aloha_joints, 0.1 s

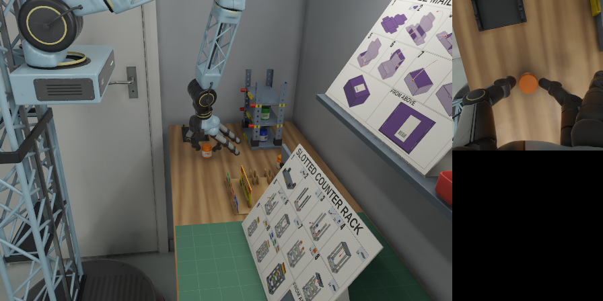R joints -2 63 19 128 -7 -19 31, 490 258 844, 10 36 -93, 97 -25 1, 45, tips 0 -35 176, 30 124 157, 0 33 178, -30 123 157. Torso joints 714. Base. Camera 349 -1068 1509, 15 88 -45, 99 -15 3
[-0.038, 1.105, 0.339, 2.231, -0.124, -0.339, 0.542, 0.29, 0.000, -0.035, 0.176, 0.030, 0.124, 0.157, 0.000, 0.033, 0.178, -0.030, 0.123, 0.157, 0.714, 0.000, 0.000, 0.000]

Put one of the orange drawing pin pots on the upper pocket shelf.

[-0.038, 1.115, 0.337, 2.224, -0.125, -0.341, 0.540, 0.31, 0.000, -0.037, 0.176, 0.030, 0.125, 0.157, 0.000, 0.034, 0.179, -0.030, 0.124, 0.157, 0.714, 0.000, 0.000, 0.000]
